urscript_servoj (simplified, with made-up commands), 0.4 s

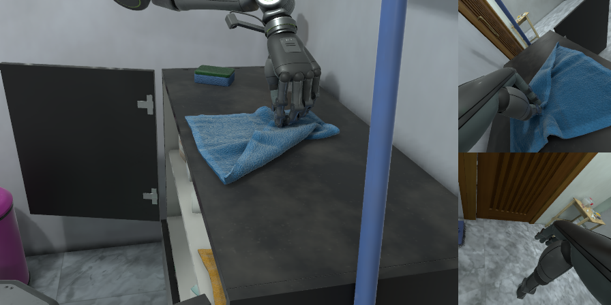R joints 20 36 83 34 -66 2, 687 -495 870, 0 0 -100, 100 0 0, 114, tips 18 -13 147, 25 124 148, 5 125 149, -15 125 145, -33 123 122. L joints 11 43 79 75 -67 -56, 579 500 828, 3 -4 -100, -70 71 -5, 0, tips 17 -47 149, 23 -62 150, 4 -61 149, -15 -57 145, -33 -60 130. Torso joints 833. Camera 856 -268 1162, -40 79 -46, 88 47 4
right: servoj([0.3501, 0.6226, 1.4486, 0.5986, -1.1591, 0.0346])
right: rq_move(0)
right: set_thumb([0.018, -0.013, 0.147])
right: set_index([0.025, 0.124, 0.148])
right: set_middle([0.005, 0.125, 0.149])
right: set_ring([-0.015, 0.125, 0.145])
right: set_little([-0.033, 0.123, 0.122])
left: servoj([0.1846, 0.7546, 1.3802, 1.3099, -1.1721, -0.9736])
left: rq_move(255)
left: set_thumb([0.017, -0.047, 0.149])
left: set_index([0.023, -0.062, 0.150])
left: set_middle([0.004, -0.061, 0.149])
left: set_ring([-0.015, -0.057, 0.145])
left: set_little([-0.033, -0.060, 0.130])
set_torso([0.833])

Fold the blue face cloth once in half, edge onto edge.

right: servoj([0.3508, 0.6220, 1.4476, 0.5982, -1.1591, 0.0342])
left: servoj([0.1865, 0.7456, 1.3656, 1.3062, -1.1672, -0.9874])
left: rq_move(185)
left: set_thumb([0.018, -0.029, 0.148])
left: set_index([0.025, -0.081, 0.150])
left: set_middle([0.005, -0.082, 0.149])
left: set_ring([-0.015, -0.081, 0.145])
left: set_little([-0.034, -0.082, 0.130])
